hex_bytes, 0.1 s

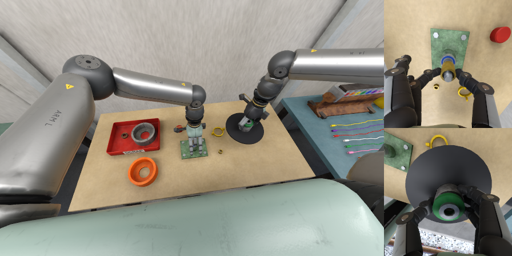R 268 525 372, 0 100 0, 81 0 58, 51, tips 0 -33 144, 23 26 146, 0 36 146, -23 27 146. L 10 618 339, 0 100 -1, -13 1 99, 24, tips 0 22 145, 23 -78 145, 0 -19 146, -23 -80 145. Base. Head -7 56. Camera 743, 0 83 55, 100 0 0

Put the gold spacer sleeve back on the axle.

800800800800800800B6B8008008008008008008008008008008008007FF7FC847800800800ED2800800800800800800800800800800800800800800800800800
